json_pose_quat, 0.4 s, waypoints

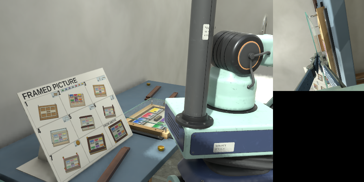R 430 11 54, 62 79 1, 1 1 -100, 2. Base. Camera -718 364 516, 95 -13 -29, -13 -99 2
{"arm": {"position": [0.430, 0.011, 0.054], "rotation": [0.673, -0.665, 0.227, -0.233], "gripper": 0.002}, "base": [0.000, 0.000, 0.000]}

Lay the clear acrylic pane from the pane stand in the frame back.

{"arm": {"position": [0.430, 0.011, 0.046], "rotation": [0.679, -0.657, 0.225, -0.237], "gripper": 0.000}}
